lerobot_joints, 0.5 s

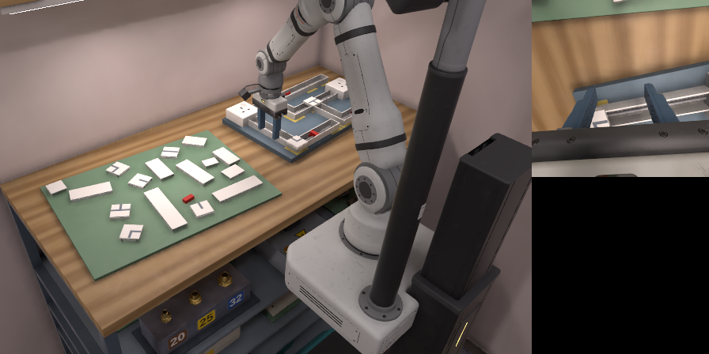R joints 11 27 111 0 42 84, 540 -91 965, -1 0 -100, 100 -7 -1, 60. Torso joints 532. Base. Camera -367 762 1744, 58 -54 -61, -66 -75 4
{"j1.pos": 10.6, "j2.pos": 27.1, "j3.pos": 111.5, "j4.pos": -0.4, "j5.pos": 41.7, "j6.pos": 83.9, "grip.pos": 55, "t1.pos": 532.5, "forward.pos": 0.0, "left.pos": 0.0, "turn_left.pos": 0.0}

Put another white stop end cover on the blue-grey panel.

{"j1.pos": -7.3, "j2.pos": 22.0, "j3.pos": 120.6, "j4.pos": 0.1, "j5.pos": 37.8, "j6.pos": 105.2, "grip.pos": 55, "t1.pos": 532.5, "forward.pos": 0.0, "left.pos": 0.0, "turn_left.pos": 0.0}
